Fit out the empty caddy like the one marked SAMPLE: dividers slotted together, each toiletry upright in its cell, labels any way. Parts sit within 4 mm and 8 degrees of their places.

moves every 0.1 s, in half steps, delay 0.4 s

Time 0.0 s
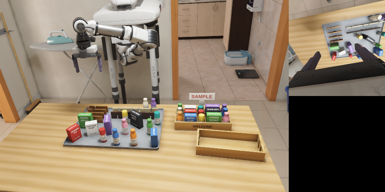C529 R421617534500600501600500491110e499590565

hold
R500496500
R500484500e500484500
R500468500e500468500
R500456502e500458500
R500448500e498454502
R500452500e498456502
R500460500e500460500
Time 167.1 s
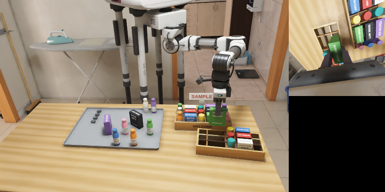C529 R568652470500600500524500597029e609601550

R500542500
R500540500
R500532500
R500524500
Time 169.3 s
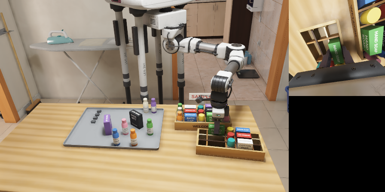C529 R568673470499600500524500597035e610613550

R398484522500528500500e476498468
R396494523502528500500e469504461
R395500525502528500500
R396500523500528500500
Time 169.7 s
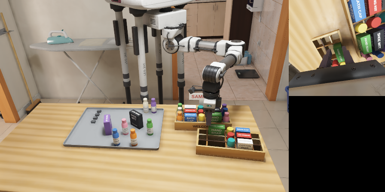C529 R557662472499600500534501594035e609607548

R396500523500528500500
R396500523500528500500
R398500524500530500500
R398502524500530500500
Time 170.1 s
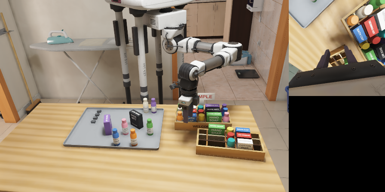C529 R535661478500600500554500584046e602607540

R396502523500528500500
R396500523500528502500
R396500523500528502500
R396500523500528500500
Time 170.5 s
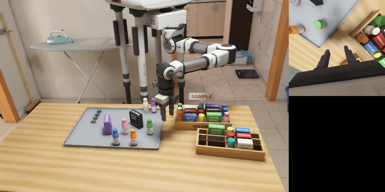C529 R512661483500600500571500570046e591606530

R396500523500528500500e418504464
R396500523500528500500e414508467
R398500524500528500500
R398502524500528502500
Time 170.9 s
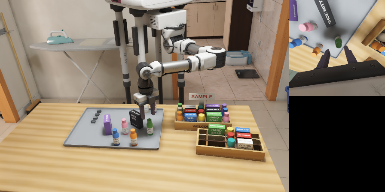C529 R489661488500600500584500554046e576605520

R395506525500528502500
R396506523500528500500
R402508522500528500500
R427510518498522502500
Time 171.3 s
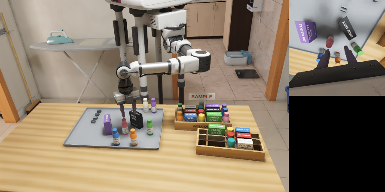C529 R467661494501600500594499534046e557606513

R454514512498514502500
R477510505
R488506502500502500500
hold
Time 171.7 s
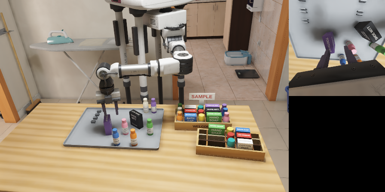C529 R445662499500600500599500514046e536606510

R498502500
hold
hold
hold
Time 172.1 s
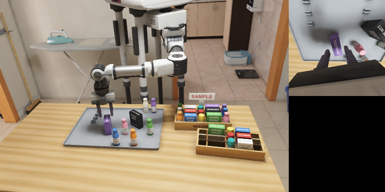C529 R440664500500600500600500510046e530607511

R500520502500502500500
R500540502500504500500
R500544500
R500534500
R500518500
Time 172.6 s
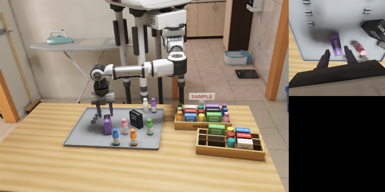C529 R440665500500600500600500509046e529607511

R500506500
hold
R500500500500500500474
hold
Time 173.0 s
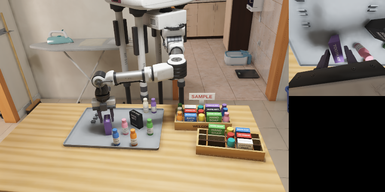C529 R440673500500600500600500508046e529611511

hold
hold
hold
hold
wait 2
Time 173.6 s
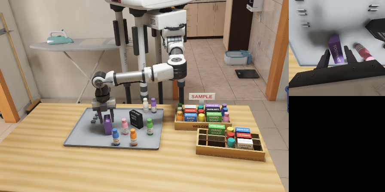C529 R440674500500600500600500508045e529612511

R500474500
R502444500
R513422496500496500500
R530414488500490500500
R554422477502484500500
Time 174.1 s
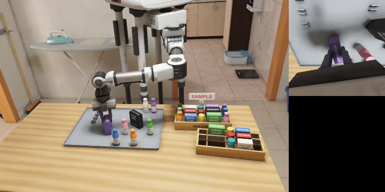C529 R440674500500600500600500508028e529612511

R575438472502480500500
R588458466500476500500e578486507
R594474463500472500500e579496509
R597488461500472498500
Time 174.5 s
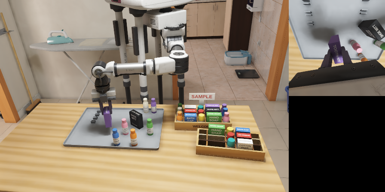C529 R443658499500600499599500511028e532604511

R597494461500472498500
R597498461500472500500
R598498462500472500500
R598498462500472500500
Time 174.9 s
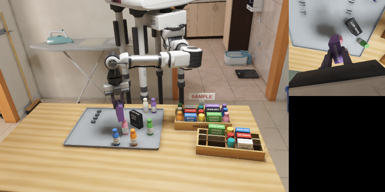C529 R461648492499600500596501529028e549600512

R597498461500472500500
R596498463500472500500
R598498462500472498500
R598498462500472498500
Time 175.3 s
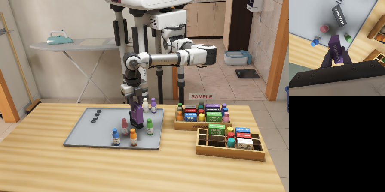C529 R482647483500600500587500549028e566599516

R598500462500472500500
R598500462500472500500
R598498462500472500500
R598498462500472498500e533504525
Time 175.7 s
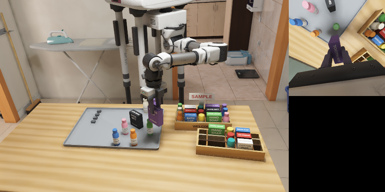C529 R504647475500600500575500566028e579599523

R598498462500472498500e525504520
R597500461500472500500e523504520
R596500463498472500500
R596504463498472500500
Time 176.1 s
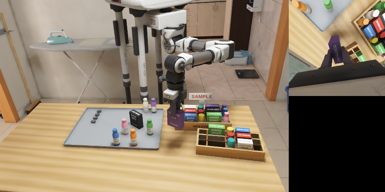C529 R525647466500600500559500581028e589599529

R592506465500474498500
R571512472500480498500
R545514482498486500500
R523510491
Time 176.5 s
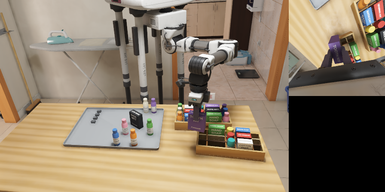C529 R546647458500600500540500591028e594600533

R513504496500498500500
hold
hold
R500500500
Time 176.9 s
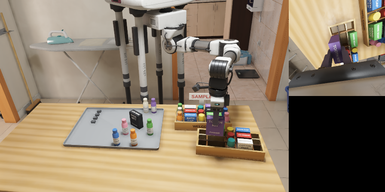C529 R562649451500600500525500597028e596601534

hold
hold
hold
hold
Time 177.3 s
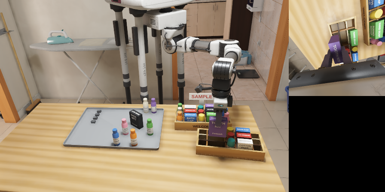C529 R564650451500600500525500597028e596601534

R500522500500498498500
R500546500
R500558498
R502558500
R500550500
R500544500
R500540500
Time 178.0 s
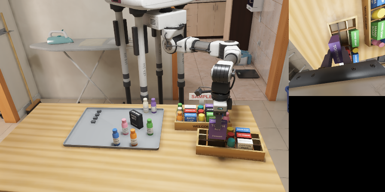C529 R564654451501600500524500597028e596603534

R500540500
R500532500
R500522500
hold
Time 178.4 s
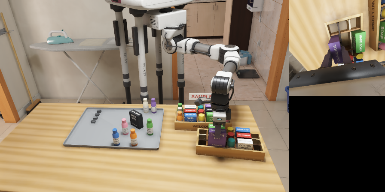C529 R564666451501600500524500597028e597609534

hold
R500500500
hold
hold
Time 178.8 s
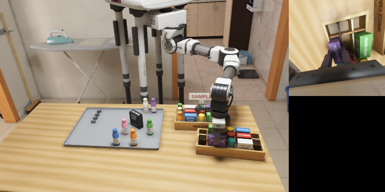C529 R564673451501600500524500597028e597612534

R500500500500500500510
R500500500500500500507
hold
hold
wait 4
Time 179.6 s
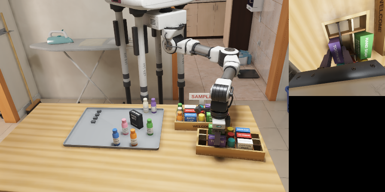C529 R564673451501600500524500597038e597613535

R500476500
R493450503500498500500
R469444520500490500500
R440454538500482500540
R422470549500476502540
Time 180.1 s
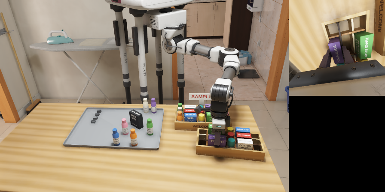C529 R564673451501600500524500597035e597613535

R415482554500472502540
R413492556500472500540e500506500
R413498556500472500540
R413500556502472502530
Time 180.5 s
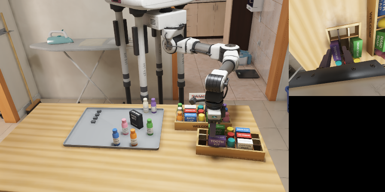C529 R557663455501600500517500599035e598607535

R413500556502472502500
R413500556500472502500
R413500556500472500500
R411500556502472500500
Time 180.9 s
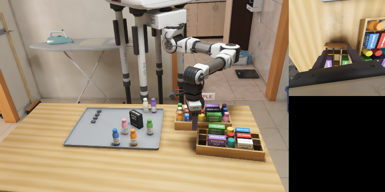C529 R538660467501600499496501600071e597607535

R411500556502472502500
R413498556500472502500
R415498556500472502500
R413500556500472502500
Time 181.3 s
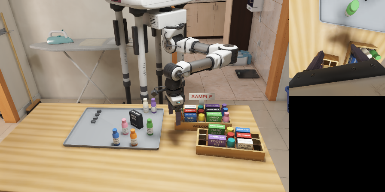C529 R520660480501600500475501597086e593607531

R413504556500472500500
R413506554502472500500e434508464
R418508553502474502500e438510471
R438512540500480502500
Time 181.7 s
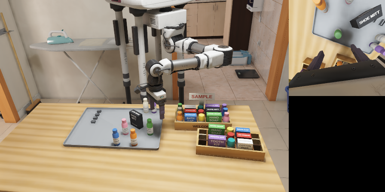C529 R501660492500600500455500589086e585606525

R462512525500488500500
R480508513500492500500
R489506506
R495502503
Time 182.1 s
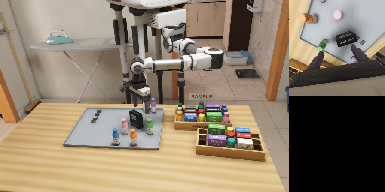C529 R482661505500600500437500578086e571606518

hold
hold
hold
hold
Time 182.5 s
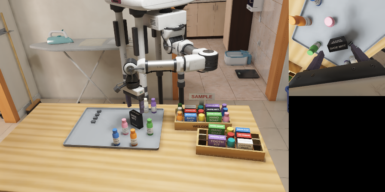C529 R476663508501600500432501573086e566606516

R500518500
R500534500
R500534500
R500526500
R500514500
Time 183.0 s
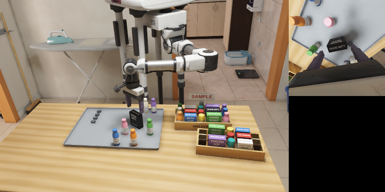C529 R476663509500600500432500573086e566607516

hold
hold
R500500500500500500474
hold
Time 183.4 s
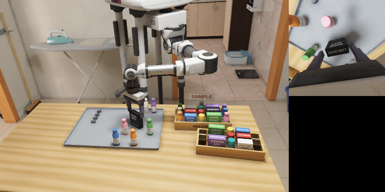C529 R476670509500600500432500573086e566610516

hold
hold
hold
hold
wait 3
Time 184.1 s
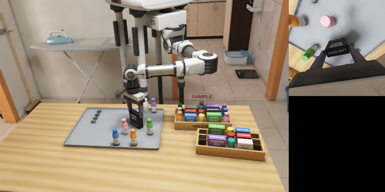C529 R476670509500600500432500573070e566610516

R500500500500500500490
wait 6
R500472500
R502442498
R513420492500498500500
R529410484500494500500
R552420473500490500500e544466520
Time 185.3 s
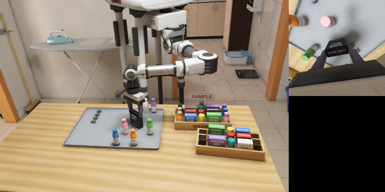C529 R476670509500600500432500573066e566610516

R572438462502486500500e555482526
R585460454502484500500
R592476453500484500500
R596486451500482498500
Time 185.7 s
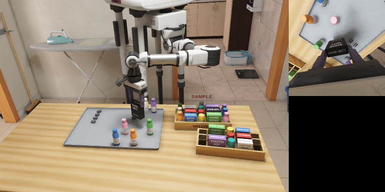C529 R481652506500600499430500571066e569602517

R596494449500482498500
R596498449500482500500
R596500449498482500500
R596498449498482500500e540510534
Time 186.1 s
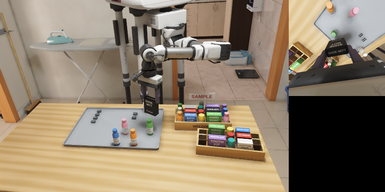C529 R499644496499600500422499562066e582599524

R596498449500484500500
R596500449500484498500
R596500449500482498500
R594500451500482500500
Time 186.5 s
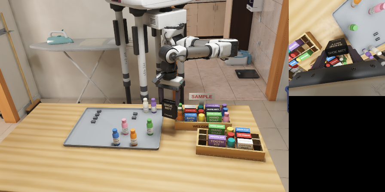C529 R520643485500600500414500551066e594599533

R594500451498482500500
R594504449498482500500
R592506453500484498500
R570510464500488498500
